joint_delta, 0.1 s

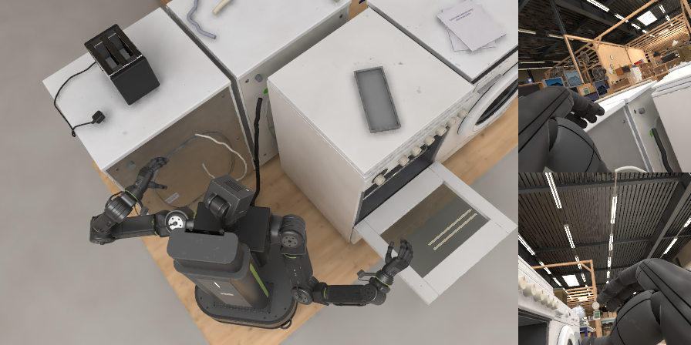R joints -28 6 109 117 124 -53 -18, 75 -584 616, 99 -11 -10, 1 -62 78, 36, tips 12 15 104, 18 64 106, 3 64 105, -10 65 102, -23 66 92. L joints 120 104 -23 137 130 -77 56, 178 237 835, 53 -51 -68, -76 6 -64, 81, tips 13 10 103, 18 -89 104, 3 -90 105, -11 -90 102, -24 -88 86. Torso joints 178. Camera -406 -348 2170, 41 17 -89, 14 -98 -12

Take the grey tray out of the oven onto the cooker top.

R533443515450501496475499t500500500m500500500r500500500l500500500 L500500500500500500500500
